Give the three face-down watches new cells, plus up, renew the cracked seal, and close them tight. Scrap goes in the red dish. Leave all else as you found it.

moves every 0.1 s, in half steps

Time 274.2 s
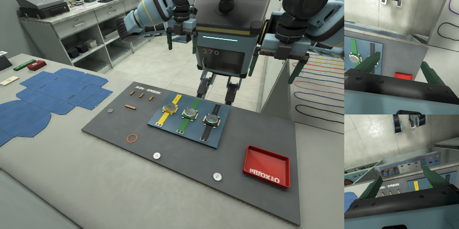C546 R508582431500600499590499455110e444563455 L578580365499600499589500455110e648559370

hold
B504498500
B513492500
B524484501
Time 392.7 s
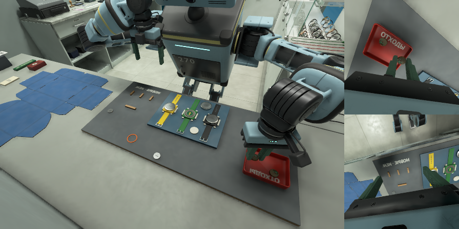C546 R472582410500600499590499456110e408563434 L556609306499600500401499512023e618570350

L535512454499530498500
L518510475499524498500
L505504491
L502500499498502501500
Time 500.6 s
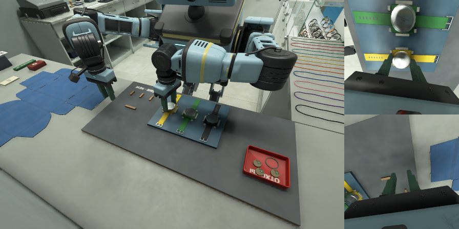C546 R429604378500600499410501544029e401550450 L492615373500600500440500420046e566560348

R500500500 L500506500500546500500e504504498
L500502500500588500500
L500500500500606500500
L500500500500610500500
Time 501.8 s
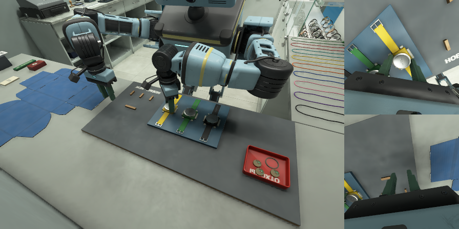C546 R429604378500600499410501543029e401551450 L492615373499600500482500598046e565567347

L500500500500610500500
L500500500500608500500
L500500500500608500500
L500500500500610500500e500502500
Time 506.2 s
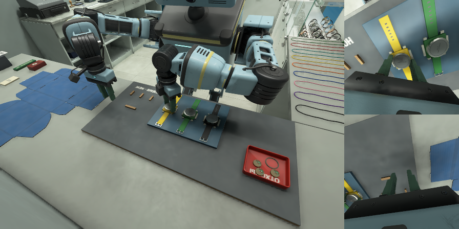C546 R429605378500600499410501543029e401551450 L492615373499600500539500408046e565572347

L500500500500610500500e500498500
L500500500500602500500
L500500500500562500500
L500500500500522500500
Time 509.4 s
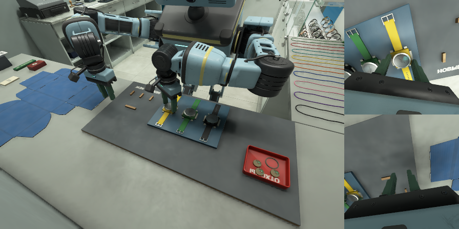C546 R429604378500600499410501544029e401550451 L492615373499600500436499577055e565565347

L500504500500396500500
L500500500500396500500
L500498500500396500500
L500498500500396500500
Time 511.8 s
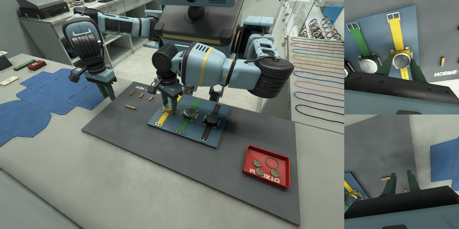C546 R429604378500600499410501543029e401550450 L492615373499600500435499576045e565566347

L500500500500604500500
L500500500500606500500
L500500500500606500500
L500500500500606500500
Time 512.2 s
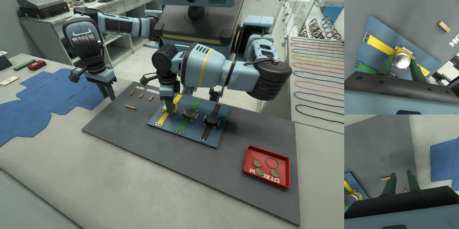C546 R429604378500600499410501543029e401550450 L492615373499600500520500598045e565568347

L500500500500606500500
L500500500500606500500e500500500
L500500500500606500500
L500500500500606500500
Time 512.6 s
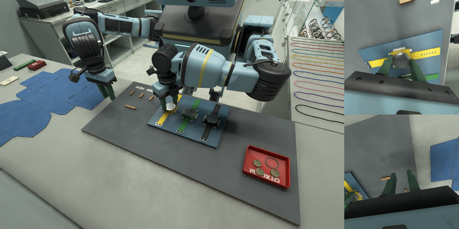C546 R429604378500600499410501543029e401550450 L492615373499600500585501553045e565569347

L500500500500604500500
L500500500500604500500
L500500500500606500500
L500500500500606500500
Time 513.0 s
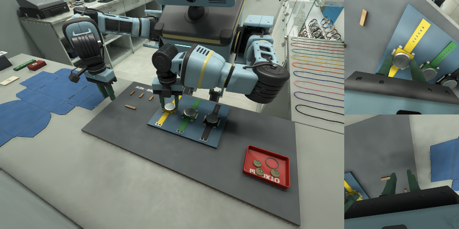C546 R429604378500600499410501543029e401550450 L492615373499600500597501476045e565571347

L500500500502606499500
L500500500502606499500e500498500
L500500500500604500500
L500500500500604500500
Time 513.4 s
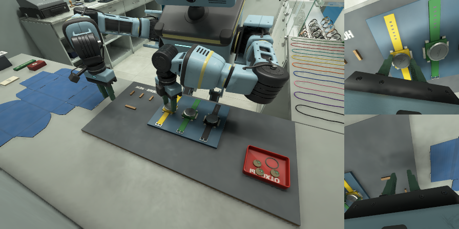C546 R429604378500600499410501543029e401550450 L492615373499600500550501413045e565571347

L500500500500600500500
L500500500500574500500
L500500500500542500500
L500500500500522500500
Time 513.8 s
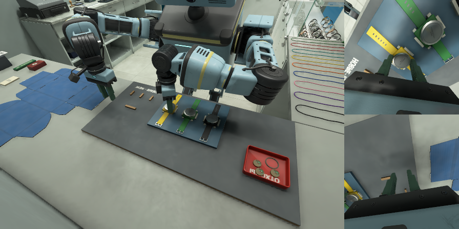C546 R429604378500600499410501543029e401550450 L492615373499600500507500400046e565572347

hold
hold
L500500500500512500500
L500500500500522500500
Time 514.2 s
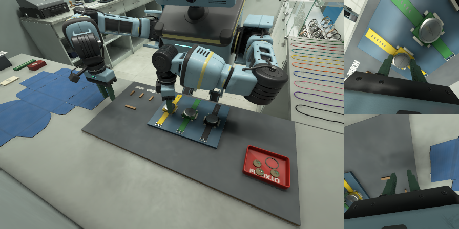C546 R429604378500600499410501543029e401550450 L492615373499600500500500400046e565572347

L500500500500522500500
L500500500500520500500
L500500500500512500500
hold
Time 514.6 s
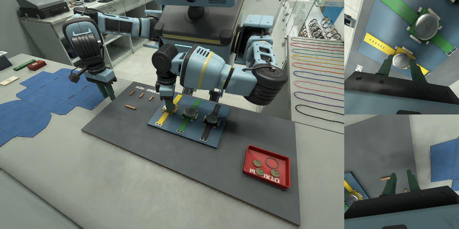C546 R429604378500600499410501543029e401550450 L492615373499600500490500401046e564573347

hold
L500500500500504500514
L500500500500504500509
hold
hold
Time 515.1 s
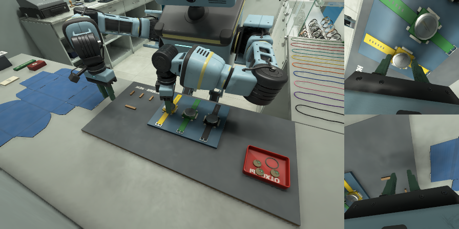C546 R429604378500600499410501543029e401550450 L492615373499600500488500401054e564573347

L500494500
L500484500
L502470499500498500500
L506458499500496500500
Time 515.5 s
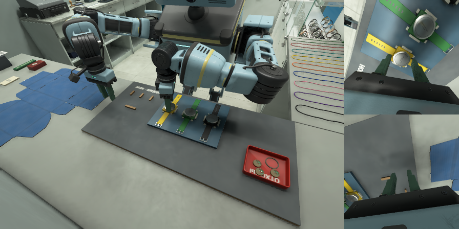C546 R429604378500600499410501543029e401550450 L492611373499600500489500401054e564571347

L515444495500494500500e511462500
Re498504501 L525430492500494500500e527434501
L536430489500494500500e536434502
L551446487500494500500
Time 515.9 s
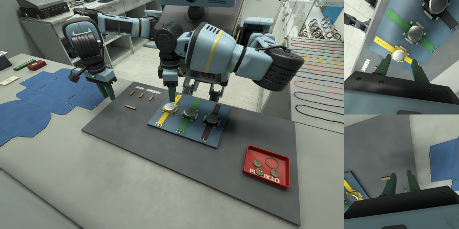C546 R429604378500600499410501543029e401550450 L497597371499600500493500400054e570559347

L553470486502494499500
L541486489500494500500
L525498493
L510500498500498500500
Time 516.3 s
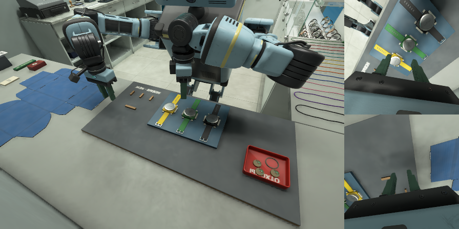C546 R429604378500600499410501543029e401551450 L506593369499600500497500400054e579558346

hold
hold
hold
hold
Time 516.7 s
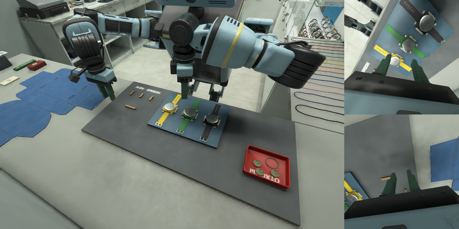C546 R429604378500600499410501543029e401551450 L506593369499600500498500400054e579558346

hold
hold
hold
hold
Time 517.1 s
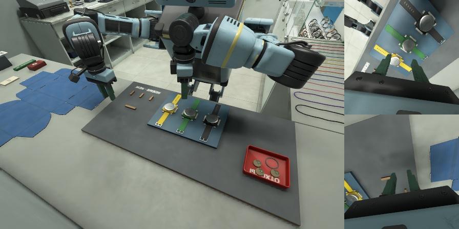C546 R429604378500600499410501543029e401551450 L506593369499600500497500400054e579558346

done
